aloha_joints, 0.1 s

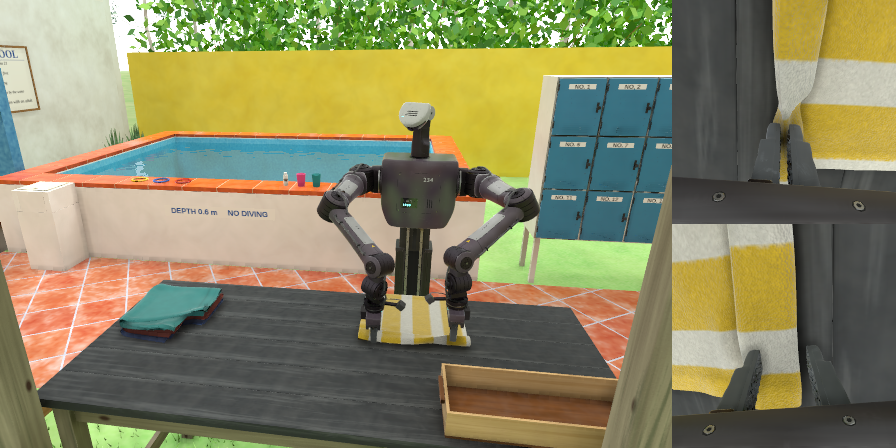R joints 86 17 -117 66 -71 18 50, 509 -131 32, -22 0 -98, 98 0 -22, 39. L joints 93 23 -121 83 -62 9 61, 501 130 43, -6 0 -100, -100 0 6, 6. Torso joints 765. Base. Camera 1828 -47 898, -93 -15 -34, -16 99 -1
[1.617, 0.393, -2.118, 1.450, -1.078, 0.150, 1.070, 0.05, 1.507, 0.290, -2.037, 1.148, -1.239, 0.306, 0.874, 0.35, 0.765, 0.000, 0.000, 0.000]

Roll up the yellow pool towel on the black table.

[1.617, 0.394, -2.118, 1.451, -1.077, 0.148, 1.070, 0.05, 1.487, 0.278, -2.043, 1.122, -1.227, 0.303, 0.866, 0.35, 0.765, 0.000, 0.000, 0.000]
